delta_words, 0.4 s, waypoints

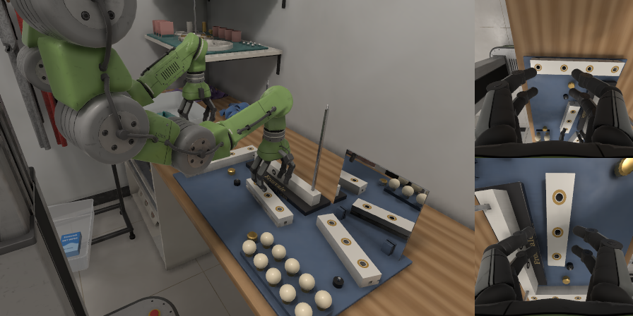R 116 508 750, 5 100 2, -90 5 -44, 61, tips 18 -38 147, 18 38 147, -18 39 147, -18 -38 147. L -133 416 980, 1 100 0, 85 -1 52, 54, tips 18 35 147, 18 -35 147, -18 -36 147, -18 35 146. Base. Camera 1391, 1 50 87, 100 -2 0

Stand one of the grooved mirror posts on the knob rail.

R right 8 down 29 near 26 tipnear 1 cw 2 tipleft 3 open 1t500500500i500500500m500501500r500499500 L right 1 down 1 close 1t500501500r500500500 B500500500
